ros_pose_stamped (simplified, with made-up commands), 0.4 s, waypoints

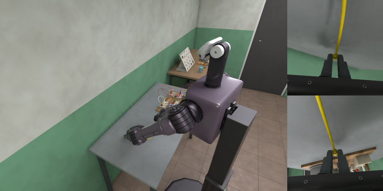R 500 -202 38, 25 -67 -70, 97 20 15, 11. L 624 180 37, 70 31 -64, -52 84 -17, 11. Base. Camera -193 694 1095, 61 -57 -56, -70 -71 -4
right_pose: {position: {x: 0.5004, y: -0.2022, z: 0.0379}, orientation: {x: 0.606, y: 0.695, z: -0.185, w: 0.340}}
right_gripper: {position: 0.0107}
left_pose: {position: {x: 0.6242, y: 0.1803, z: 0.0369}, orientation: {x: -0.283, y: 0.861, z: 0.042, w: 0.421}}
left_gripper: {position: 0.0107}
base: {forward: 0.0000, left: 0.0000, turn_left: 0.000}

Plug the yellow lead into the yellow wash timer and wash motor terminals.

right_pose: {position: {x: 0.5036, y: -0.1973, z: 0.0815}, orientation: {x: 0.764, y: 0.578, z: -0.039, w: 0.282}}
right_gripper: {position: 0.0000}
left_pose: {position: {x: 0.6109, y: 0.1807, z: 0.0720}, orientation: {x: -0.495, y: 0.778, z: -0.065, w: 0.381}}
left_gripper: {position: 0.0000}
base: {forward: -0.0001, left: -0.0002, turn_left: 0.000}
